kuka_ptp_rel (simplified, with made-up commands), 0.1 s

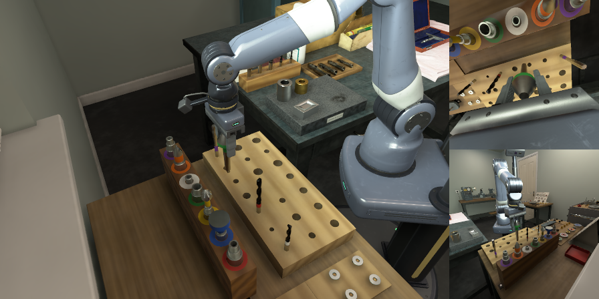R joints -19 30 78 0 72 -17, 502 152 991, 1 0 -100, 59 -81 0, 41. Torso joints 460. Base. Camera 387 722 1506, 15 -73 -67, -99 -15 -6

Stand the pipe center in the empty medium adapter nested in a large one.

PTP_REL {A1 -1.42, A2 1.57, A3 -4.98, A4 -0.01, A5 3.41, A6 1.42}
GRIP(29.0)
